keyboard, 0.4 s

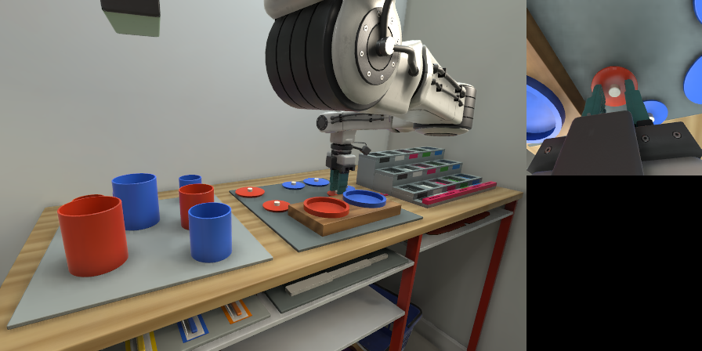R 257 283 880, 0 100 0, -36 0 93, 31. Base. Camera 316, 0 26 96, 100 -2 0

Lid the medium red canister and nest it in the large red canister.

> f1 x31
